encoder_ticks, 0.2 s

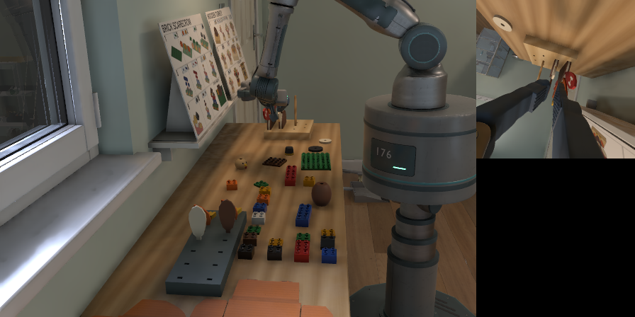R joints 55 49 117 -85 63 165, 120 -512 154, -71 -53 -46, 60 -80 1, 12. Torso joints 193. Base. Camera 1433 775 569, -63 -71 -31, -74 67 -4
2673,2609,3379,1083,2767,3930,12,193,0,0,2048

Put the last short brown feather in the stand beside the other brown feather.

2600,2583,3382,1169,2782,3888,12,193,0,0,2048
